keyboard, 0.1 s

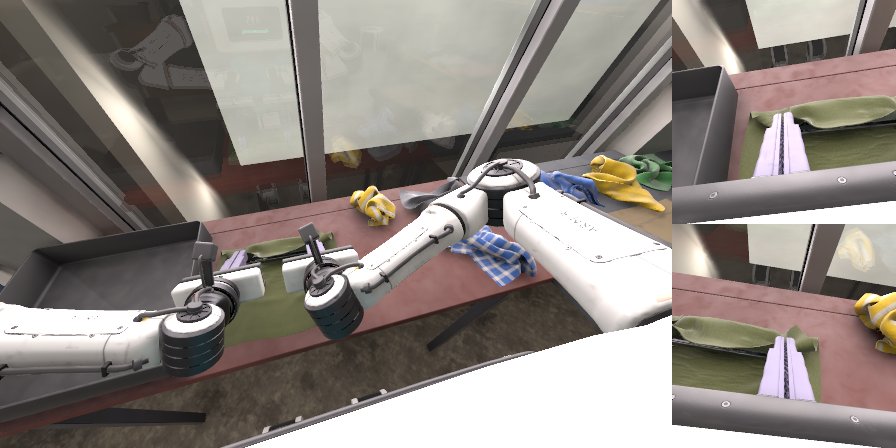R -55 432 316, -20 57 80, 97 0 25, 2. L -217 432 279, -20 57 80, 97 0 25, 2. Base. Head -14 49. Camera 1277, 0 75 66, 100 0 0

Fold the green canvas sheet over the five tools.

R> f1 s3 x2 L> f1 s3 x2
